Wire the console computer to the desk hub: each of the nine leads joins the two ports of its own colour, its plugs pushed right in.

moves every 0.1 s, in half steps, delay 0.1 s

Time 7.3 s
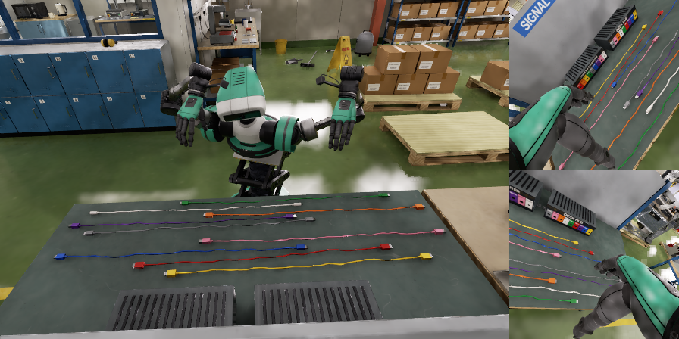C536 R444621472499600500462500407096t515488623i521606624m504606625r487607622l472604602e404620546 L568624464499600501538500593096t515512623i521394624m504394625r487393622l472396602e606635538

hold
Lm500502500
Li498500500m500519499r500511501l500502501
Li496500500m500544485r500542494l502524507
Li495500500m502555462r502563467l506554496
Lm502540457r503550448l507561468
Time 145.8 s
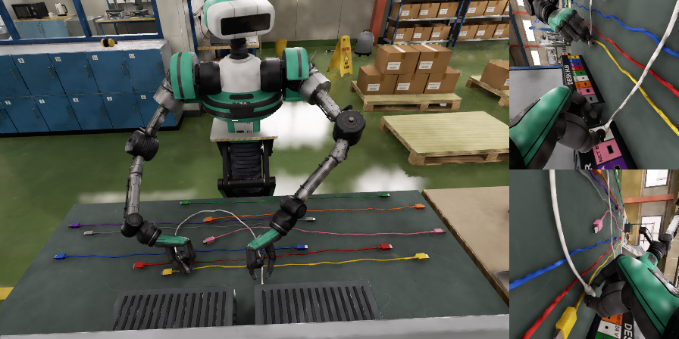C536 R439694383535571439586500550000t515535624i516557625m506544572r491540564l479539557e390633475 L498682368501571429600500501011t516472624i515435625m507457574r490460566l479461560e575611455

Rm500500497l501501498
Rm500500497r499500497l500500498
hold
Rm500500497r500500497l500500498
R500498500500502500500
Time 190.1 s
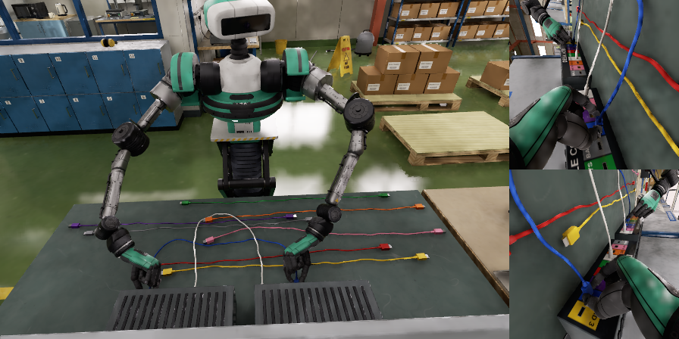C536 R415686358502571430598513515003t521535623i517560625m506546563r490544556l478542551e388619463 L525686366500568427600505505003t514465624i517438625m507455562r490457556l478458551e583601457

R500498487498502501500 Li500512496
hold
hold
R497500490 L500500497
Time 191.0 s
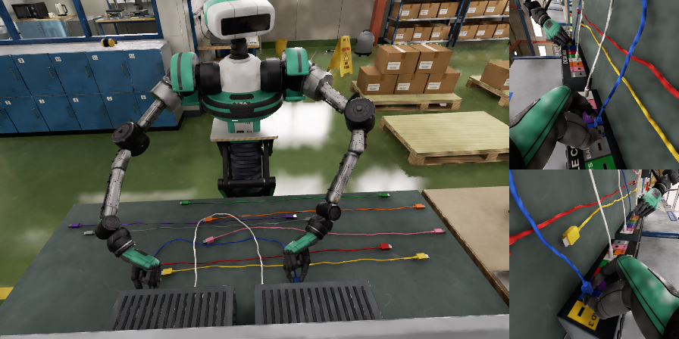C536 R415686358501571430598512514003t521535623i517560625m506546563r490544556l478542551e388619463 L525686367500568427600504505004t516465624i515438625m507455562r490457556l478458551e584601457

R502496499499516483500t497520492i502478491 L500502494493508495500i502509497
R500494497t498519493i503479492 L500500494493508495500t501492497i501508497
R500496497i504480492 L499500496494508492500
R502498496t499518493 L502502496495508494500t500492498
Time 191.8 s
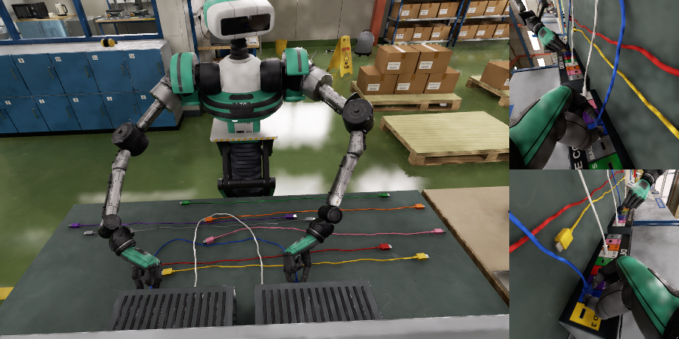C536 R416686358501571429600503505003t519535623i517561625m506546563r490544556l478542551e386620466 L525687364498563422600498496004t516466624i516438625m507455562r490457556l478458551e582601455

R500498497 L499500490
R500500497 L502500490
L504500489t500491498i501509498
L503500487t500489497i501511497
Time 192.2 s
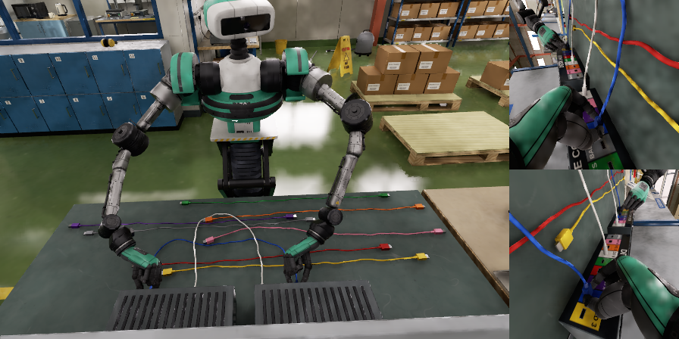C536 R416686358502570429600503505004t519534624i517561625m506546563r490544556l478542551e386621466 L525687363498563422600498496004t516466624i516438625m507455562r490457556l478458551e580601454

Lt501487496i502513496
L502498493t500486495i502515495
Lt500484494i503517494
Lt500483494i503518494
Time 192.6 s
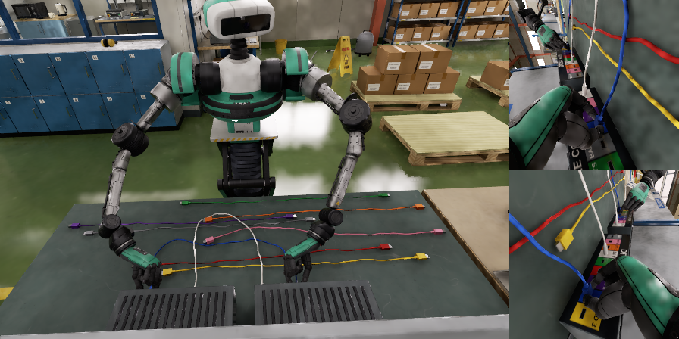C536 R416686358502570429600503505004t519534624i517561625m506546563r490544556l478542551e386621466 L525687362498563422600498496003t516465624i516438625m507455562r490457556l478458551e579601454

Rt500513496i501486495 L502498493499500498500t501480492i504521491
R500500500t500505499i500495499 L502496493498500494500t501475489i504527488
Rt500499500i500501500 L504494492499500493500t502474488i504528487
R500500500t500499500 L505494491500500500500t502473488
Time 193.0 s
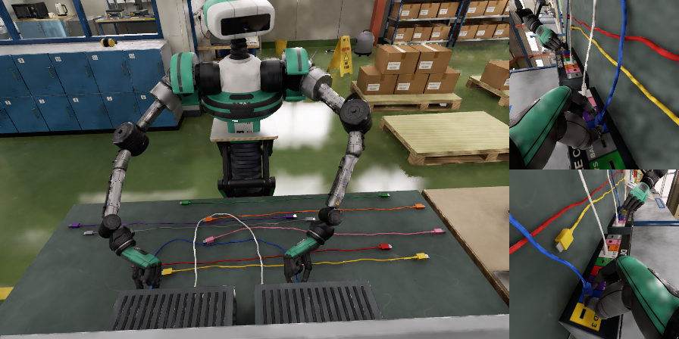C536 R416686358501570429600503505005t519533624i517562626m506546563r490544556l478542551e386621466 L525686362499563422600495495002t516464623i518439625m507455562r490457556l478458551e579600453

Rt500498500i500502500 L507496489499500511500
Rt500498500i500502500 L507500489
R501500502i500502500 L505502488500500503500
R501504510496502498500 L503500487499500490500
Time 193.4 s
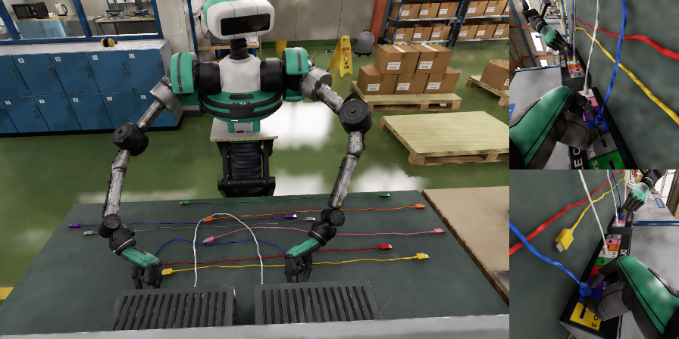C536 R416686359501570429600503505009t519531624i517564626m506546563r490544556l478542551e386621466 L525686362495563422600501495002t516464623i517439625m507455562r490457556l478458551e579601454

R500506518490504498500t499499500m500499502r500499502l500499501 L501496486499500483500
R499508524485504497500t498498500i499501500m500498506l501497503 L503496485499500490500
R499508527485502497500t497498500m500498507r500499503l500499504 L506496485498500501500
R501508526486502496500m500499507r500497504l501499503
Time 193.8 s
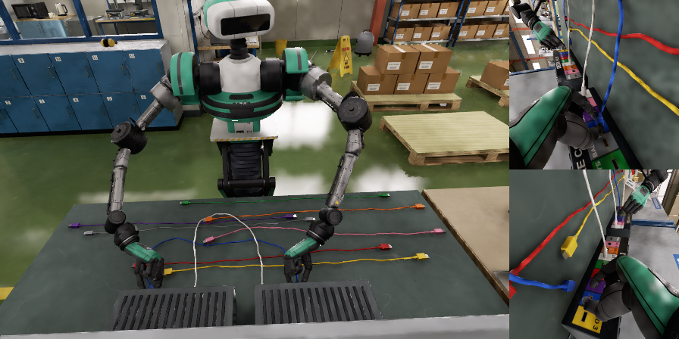C536 R416687363501564423600502503010t518530624i516565626m506544567r490543558l478540553e382623472 L525686361498563422600494493002t517464623i517439625m507455562r490457556l478458551e578598452

R503506519489502496500i499500500m500500505r500497504l501500506 L507500486
R501506510493502498500m500500502r500499503
Rt499499501m500500502r500500502 L504500486
Rm500500502r500500502
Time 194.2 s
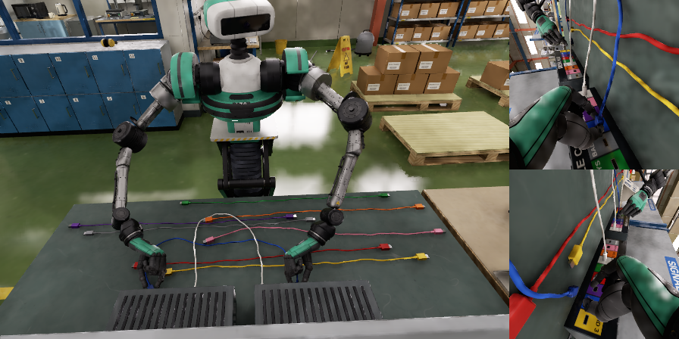C536 R416688367501559419600500501011t516529624i515566626m506543572r490540563l479539558e380625479 L525686361497563422600495493002t517464623i517439625m507455562r490457556l478458551e578599452

Rt499499500r500500502
Rr500500502
hold
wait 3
R500502494 Lt500473488
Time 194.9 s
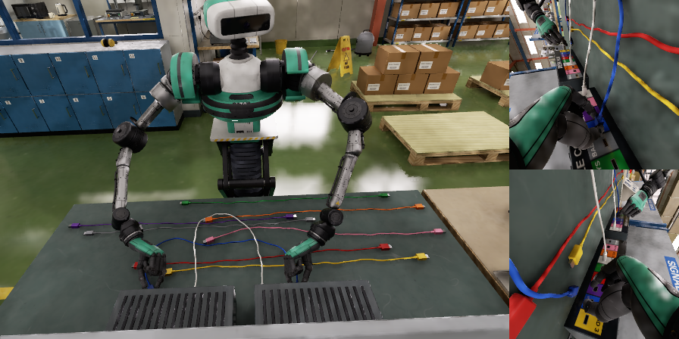C536 R416688367501559419600500501012t515527624i515566626m506543574r490540566l479539559e380626479 L525686361497563422600495493002t517464623i517439625m507455562r490457556l478458551e578599452

hold
hold
hold
L506498485t500470485i505531484
L504496483500500497500t500469485i505532484
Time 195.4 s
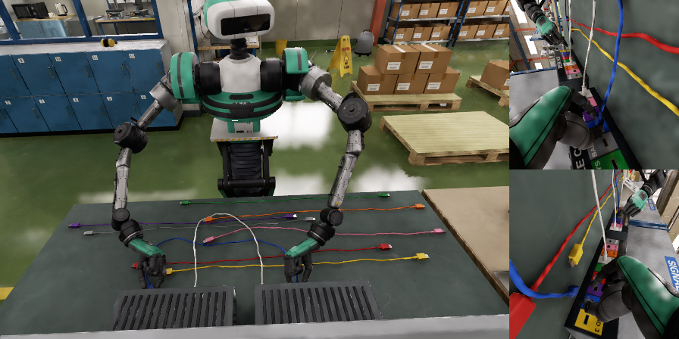C536 R416688366501559419600500501012t515527624i515566626m506543574r490540566l479539559e380626479 L525686361497563422600495493002t517464623i517439625m507455562r490457556l478458551e578599452

L506496482499502496500t501469485
hold
L507498481499500496500
L506500479498502494500
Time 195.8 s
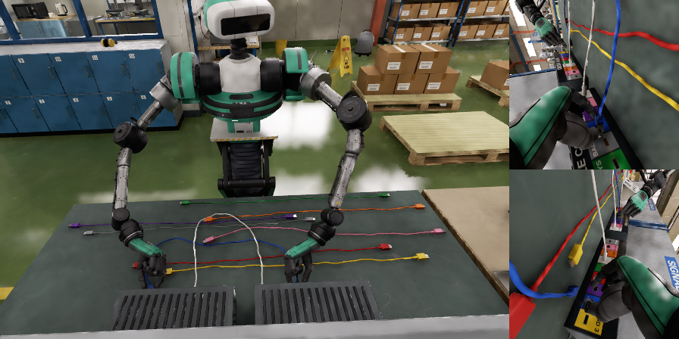C536 R416688366501559419600500501012t515527624i515566626m506543574r490540566l479539559e380626479 L525686361497563422599494491002t517464623i517439625m507455562r490457556l478458551e577597451

L503498479498502494500
R500502497 L503498479t502469485
L505498478499500496500
L506500476498502494500
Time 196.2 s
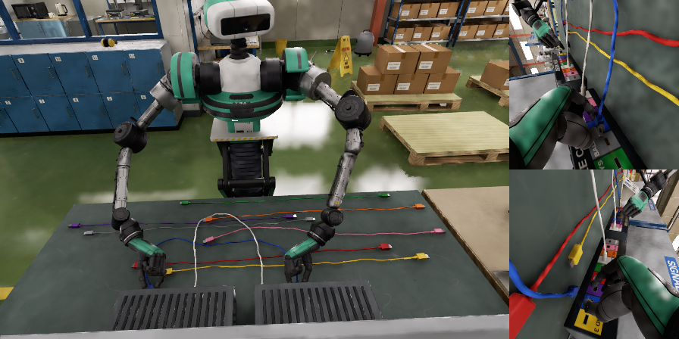C536 R416688366501559419600500501012t515527624i515566626m506543574r490540566l479539559e380626479 L525686361497563422599491489002t518464623i517439625m507455562r490457556l478458551e576597451

L508500478
L509500479
hold
L506500479
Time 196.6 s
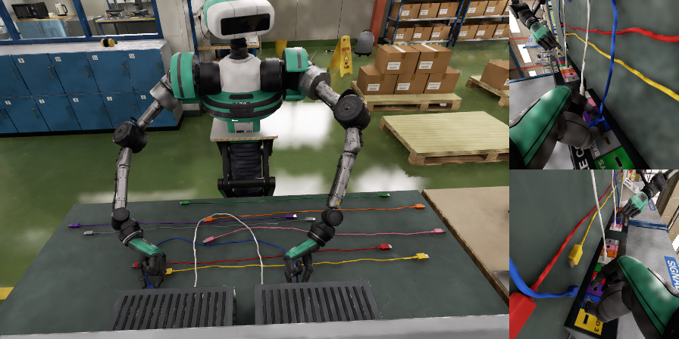C536 R416688366501559419600500501012t515527624i515566626m506543574r490540566l479539559e380626479 L525686360497563422599489487002t520463623i517439625m507455562r490457556l478458551e575596450

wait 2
L501502489498488510500t499473488i504529487
L497502497498482520500t499476490i504526489
L499502498499486514500t498478491i503524490
Lt499480492i504522491
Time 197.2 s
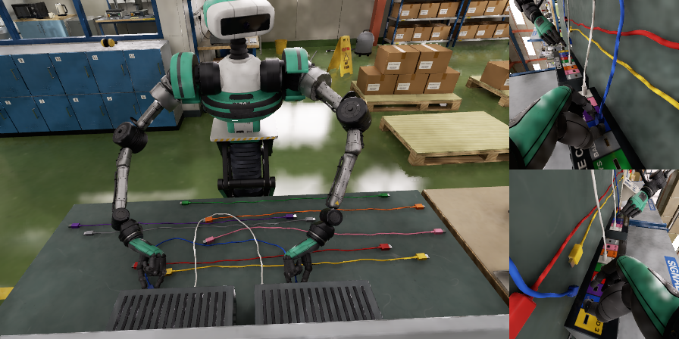C536 R416688366501559419600500501012t515527624i515566626m506543574r490540566l479539559e380626479 L525686361498563422600496494002t519464623i516438625m507455562r490457556l478458551e578599452

L500498494t499481492i502521491
L502502496t499481493i498521492
Lt499482493i500520492
L500502494i503519493
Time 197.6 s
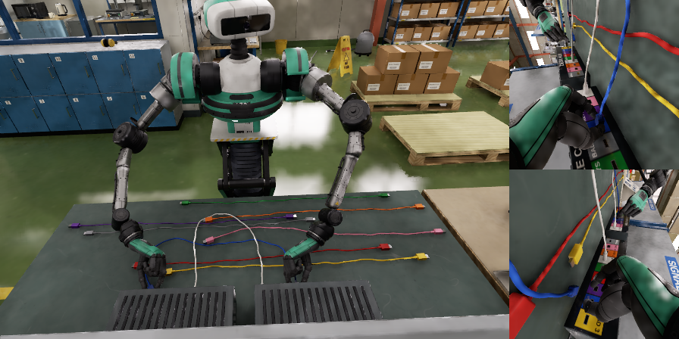C536 R416688366501559419600500501012t515527624i515566626m506543574r490540566l479539559e380626479 L525686361498562422600498496003t519464623i516438625m507455562r490457556l478458551e579601453

L499500493t500483494
hold
hold
L500500494
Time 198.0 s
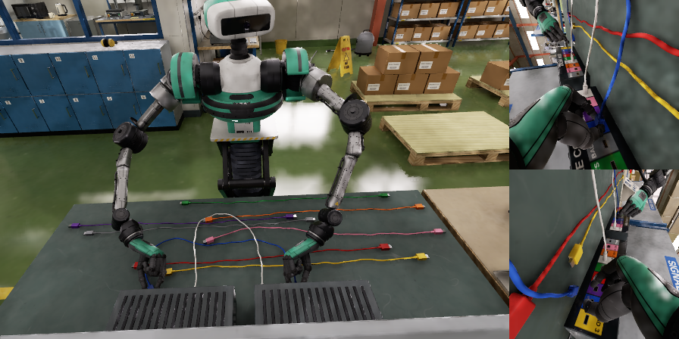C536 R416688366501559419600500501012t515527624i515566626m506543574r490540566l479539559e380626479 L525686361498562422600497496003t519464623i515438625m507455562r490457556l478458551e579601453

hold
hold
L502502496t500491497i502509497
L500502497t501500500i500501500
Lt500501500i500499500
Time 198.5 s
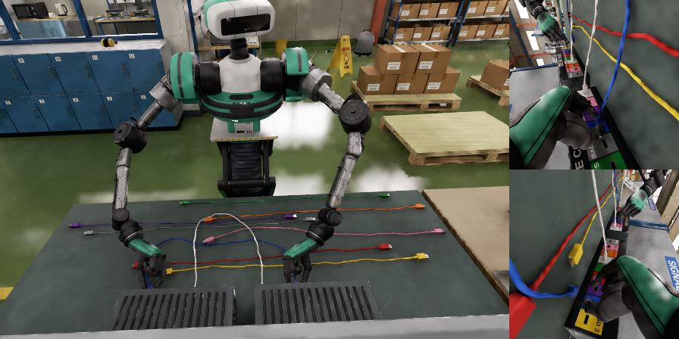C536 R416688366501559419600500501012t515527624i515566626m506543574r490540566l479539559e380626479 L525686361498562422600497496003t519464623i516438625m507455562r490457556l478458551e579601453

L500502497t500502500i500499500
Lt500502500i500498500
L500500503
L499502517497498503500t500501500
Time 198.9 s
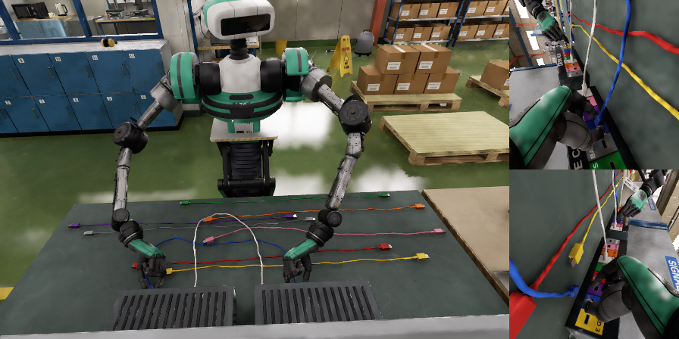C536 R416688366501559419600500501012t515527624i515566626m506543574r490540566l479539559e380626479 L524687361499562422600498496008t519467624i516435625m507455562r490457556l478458551e579601454

L496506529495494504500t499503500m500501504r500501502l500501501
L499506533494492502500t498503500m500501505
L500502528494494502500m500500502l500501501
L501502517m500501503r500500503l500500501
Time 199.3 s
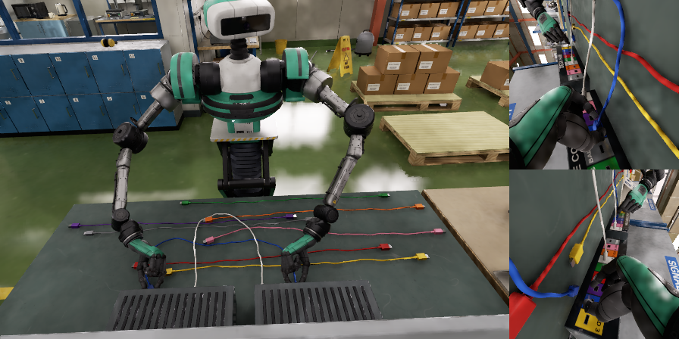C536 R416688366501559419600500501012t515527624i515566626m506543574r490540566l479539559e380626479 L524688366501560420600499500010t518470624i516435625m507456566r490458557l478459552e584607459

L500500506498498501500t498501501m500501505r500501504l501501505
Lr500501503l501500504
Lm499500505r500502504l501501502
Lt499501500m499500502r500502503l500500502
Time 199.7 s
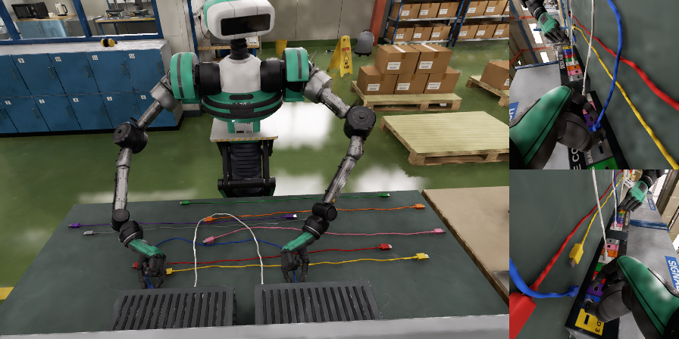C536 R416688366501559419600500501012t515527624i515566626m506543574r490540566l479539559e380626479 L524688368501559419600500501011t516472625i516435625m507457571r490459561l478460556e587611463

Lm500500502r500501503
L501498502i499500500m500500502r500500502l500500502
Ll500500502
L501498502r500499501
Lr500499501
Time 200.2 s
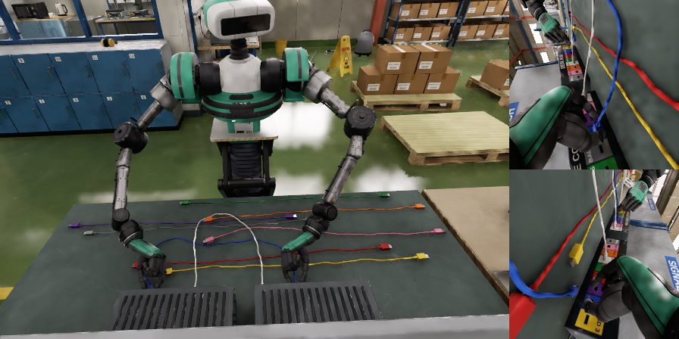C536 R416688366501559419600500501012t515527624i515566626m506543574r490540566l479539559e380626479 L524687368501559419600500501012t515472625i515434625m506457574r490460565l478460559e587610463

Ll501501501
hold
L498500501t500494500i501505500
L496504501500502500500
L494504500i501505500
Lt500495500i500505500
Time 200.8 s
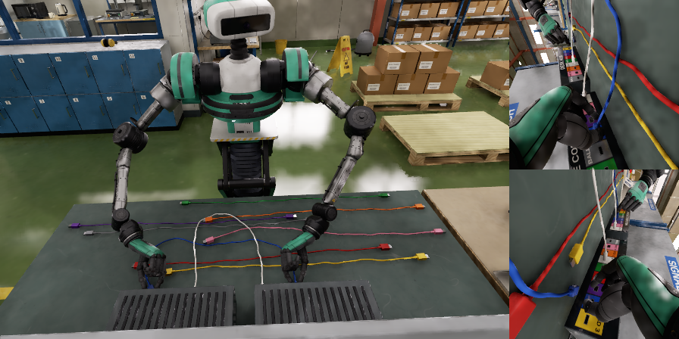C536 R416688366501559419600500501012t515527624i515566626m506543574r490540566l479539559e380626479 L524688368500559419600500501005t515468625i516439626m506457574r490460566l479461560e587610463

Lt500495500i500505500
L500500500t500495500i500505500
Lt500495500i501505500
L500498497t500499500i501506500
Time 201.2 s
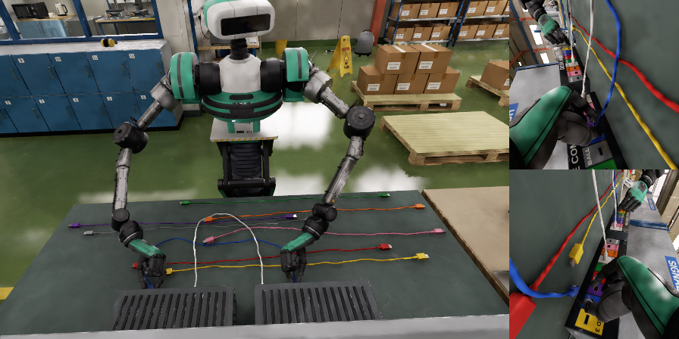C536 R416688366501559419600500501012t515527624i515566626m506543574r490540566l479539559e380626479 L524688368500559419600500501000t515463625i516444626m506457574r490460566l479461560e586610463

L500496494t500493498i501507498
L502492493t501482493i503517493m500500497r500500498l500500498
L504490492t502472489i505525488r500500497
L504490489t502471488i505527487m500500497l501500497
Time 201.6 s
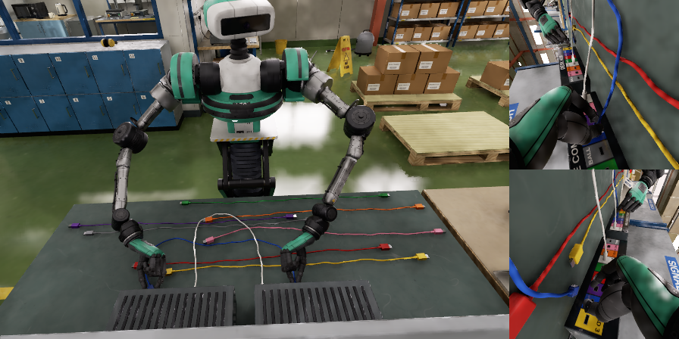C536 R416688366501559419600500501012t515527624i515566626m506543574r490540566l479539559e380626479 L524688367500559419600500500000t516462625i517446626m506457573r490460565l479461559e586610462

L504492486t502472488m500500497r500500497
L503492482m500500497r500500497l501499497
L503494479m500500497r500500497
L505494478m500500497r500500497l500500498
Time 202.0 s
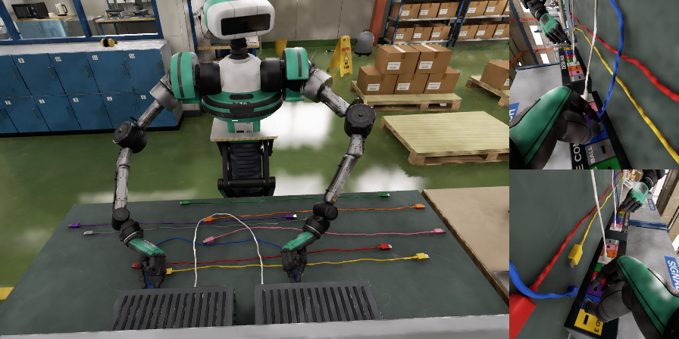C536 R416688366501559419600500501012t515527624i515566626m506543574r490540566l479539559e380626479 L524687367500559420600500500000t516461625i516446626m506457569r490460561l479461555e586608461

L505494478m500500497r500500497l500500498
L505496478
Lm500500497r500499498l500499498
hold
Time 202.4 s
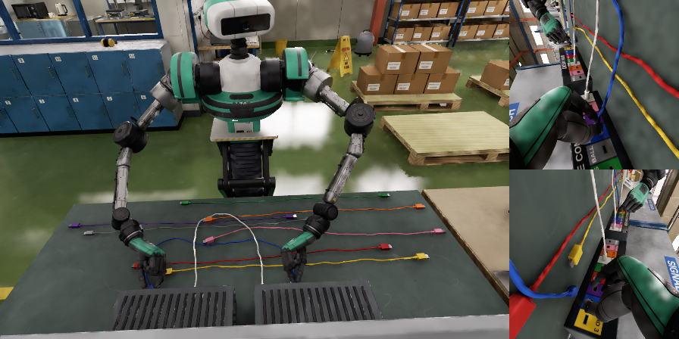C536 R416688367501559419600500501012t515527624i515566626m506543574r490540566l479539559e380626479 L524686367500560420600500500000t516461625i516446626m506457565r491460558l479460553e585608461

hold
L506496476m500499499r499499499l500499499
L508496475
L511498475
L512500474m500499499r500499499
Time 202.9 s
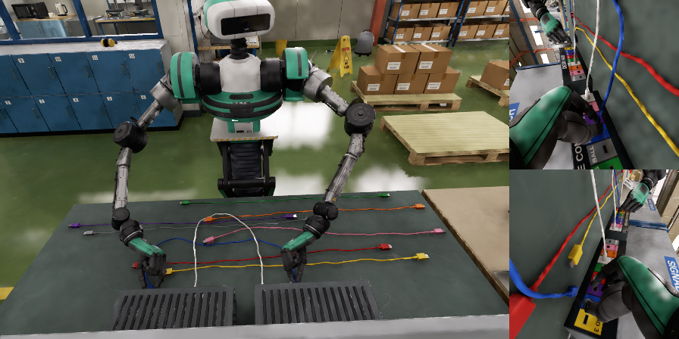C536 R416688366501559419600500501012t515527624i515566626m506543574r490540566l479539559e380626479 L524686367500560420600500500000t516461625i516446626m506456563r490458557l478459551e585607461

L509502474
L505500472
L502500477
L503494479
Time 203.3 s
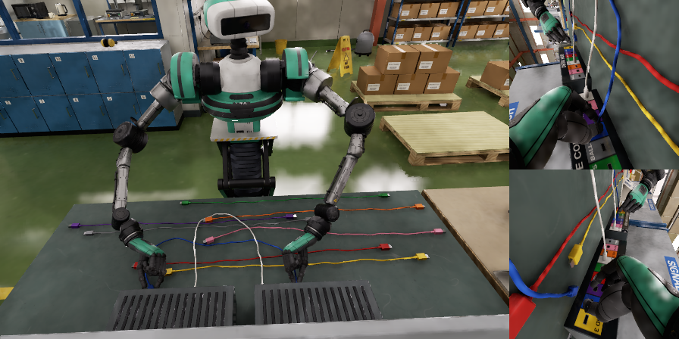C536 R416688366501559419600500501012t515527624i515566626m506543574r490540566l479539559e380626479 L524687366500560420600500500000t516461625i516445626m506455563r490458556l478459551e585607460

hold
hold
hold
L506496482r500499500
L502498490t501477490i504524489m500501501r500500501l500500501
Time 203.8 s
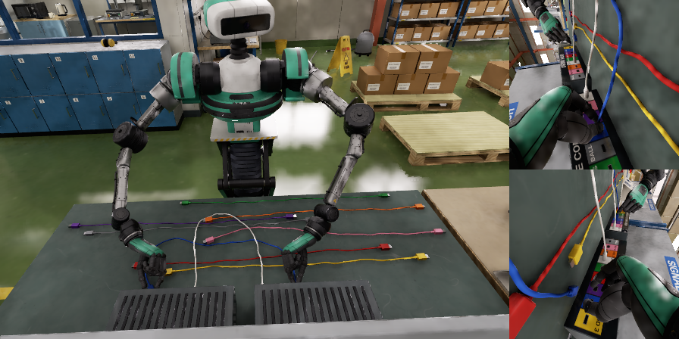C536 R416688366501559419600500501012t515527624i515566626m506543574r490540566l479539559e380626479 L524687366500560420600500500000t517460625i516445626m506455563r490458556l478459551e585607460

L499498498t500491495i502510495m500500502r500502503l501501503
L500500500t498505499i499496499m500503507r500502505l501502507
Lt498509500i498491500m500500508r500501508l500501504
L500498500t498509501i498491500m500501508r500501506
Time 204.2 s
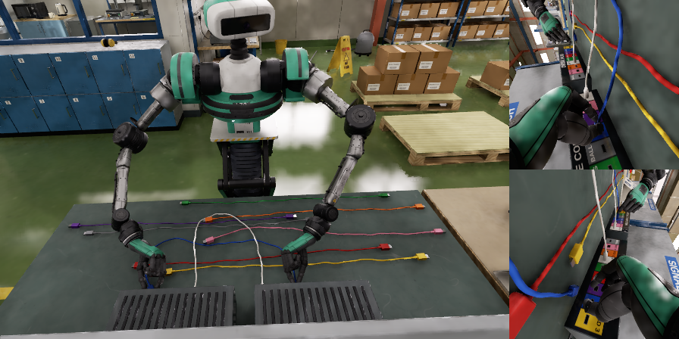C536 R416688366501559419600500501012t515527624i515566626m506543574r490540566l479539559e380626479 L524687366500559419600500501000t516462624i517444625m506456566r490459559l479460554e585608461

L500496503r500500504l500500502
L501492510t500502500i500498500m500500502
L500486516m500500501
L500476516t500499500l500500501
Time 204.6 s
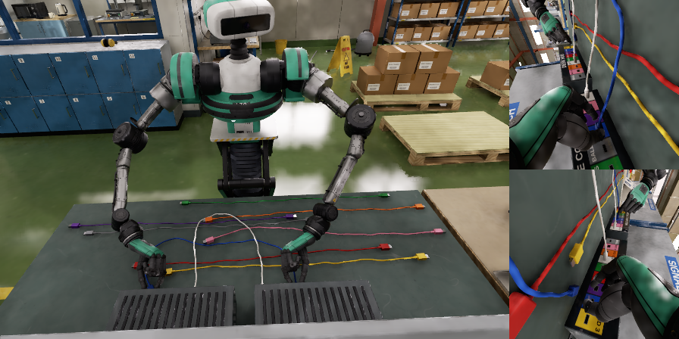C536 R416688366501559419600500501012t515527624i515566626m506543574r490540566l479539559e380626479 L524686366500559419600500501009t515470625i515436625m506457574r490460566l478460558e586608462

L500470513
L500478506
L500492503l501501501
hold
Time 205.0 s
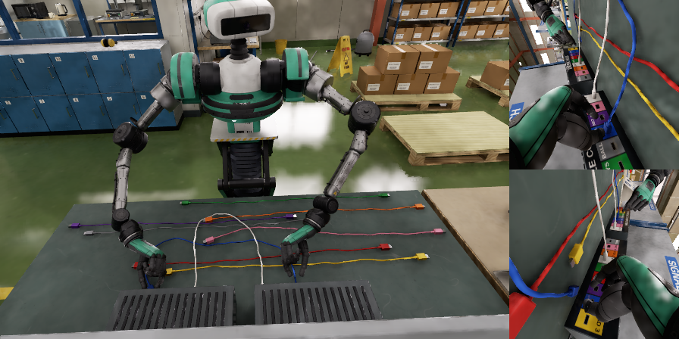C536 R416688366501559419600500501012t515527624i515566626m506543574r490540566l479539559e380626479 L524681369500559419600500501008t515470625i515436626m506457574r490459566l478460559e590606464

hold
L500512494i500501500
L499524490499500498500
L499530493
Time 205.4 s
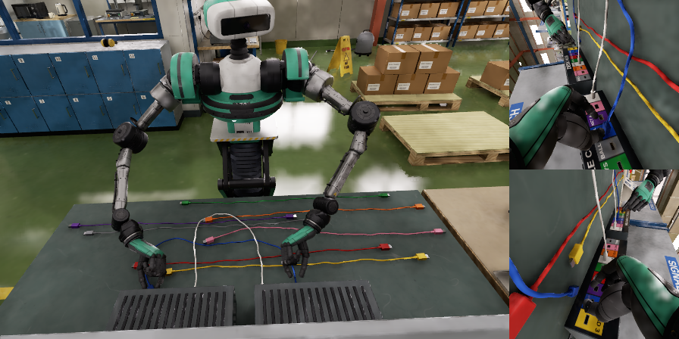C536 R416688366501559419600500501012t515527624i515566626m506543574r490540566l479539559e380626479 L524683368501559419600500500008t515470625i516437626m506457574r490460566l479461560e588608463

L500526494
L500514497
L500504500
L501500502500498500500
